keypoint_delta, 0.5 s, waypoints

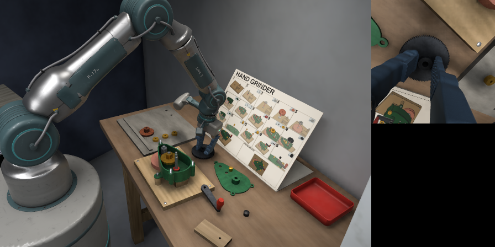R 63 730 981, -13 99 11, -76 -17 63, 26. Base. Camera 759, 0 54 84, 100 -1 0

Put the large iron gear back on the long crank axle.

R500503500493499506508502493 B500500500
